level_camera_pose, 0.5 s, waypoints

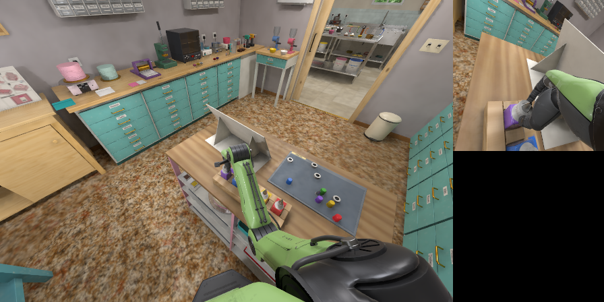R 1 589 464, 0 100 0, -27 0 96, 16, tips 16 25 125, 15 68 125, 7 44 70, -11 42 62. Base. Head -17 46. Camera 709, 0 72 70, 100 0 0
R500647366500600500473500596016t500500500i500500500m500500500r500500500 B500500500 E500500

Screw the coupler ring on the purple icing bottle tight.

R500647366500600500473499596016t483502500i517498499
